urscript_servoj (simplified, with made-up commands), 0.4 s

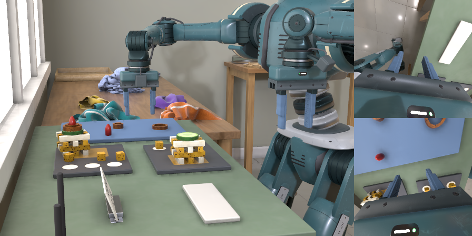R joints 87 56 -92 109 -92 87 -23, 434 -245 98, 0 1 -100, -97 25 1, 66. L joints 113 83 -106 134 -83 93 -54, 309 316 158, 0 0 -100, 97 -25 0, 50. Torso joints 416. Base. Camera 999 1126 382, -44 -87 -20, -89 45 0
right: servoj([1.5268, 0.9796, -1.5974, 1.9081, -1.6061, 1.5115, -0.3932])
right: rq_move(103)
left: servoj([1.9723, 1.4520, -1.8510, 2.3372, -1.4537, 1.6250, -0.9465])
left: rq_move(139)
set_torso([0.416])
set_base([0.000, 0.000, 0.0000])

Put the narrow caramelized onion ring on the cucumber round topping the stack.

right: servoj([1.4961, 1.1524, -1.5829, 1.8011, -1.6101, 1.4971, -0.6715])
left: servoj([1.9710, 1.4519, -1.8522, 2.3377, -1.4548, 1.6245, -0.9463])
